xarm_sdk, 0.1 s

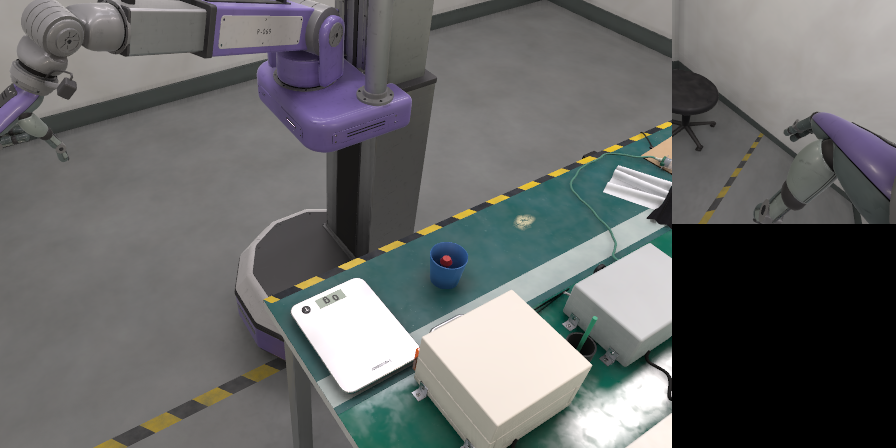R 705 256 327, 0 0 -100, 100 0 0, 93, tips 15 -10 122, 24 103 119, 6 105 123, -9 32 82, -20 34 75. Camera 655 1140 894, -38 -62 -69, -86 52 1
arm.set_servo_cartesian([705.0, 255.7, 326.6, -179.9, 0.1, 90.0])
arm.set_gripper_position(850)
arm.move_thumb(15.0, -9.9, 122.0)
arm.move_index(23.8, 103.2, 119.1)
arm.move_middle(6.0, 105.1, 122.9)
arm.move_ring(-8.9, 31.7, 81.7)
arm.move_little(-19.6, 33.7, 75.4)

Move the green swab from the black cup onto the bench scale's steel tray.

arm.set_servo_cartesian([701.8, 257.9, 326.0, -180.0, -0.1, 90.0])
arm.move_thumb(14.9, -7.8, 122.0)
arm.move_index(23.9, 101.8, 119.6)
arm.move_middle(6.1, 103.1, 122.9)
arm.move_ring(-8.7, 31.4, 78.9)
arm.move_little(-18.0, 32.3, 72.1)
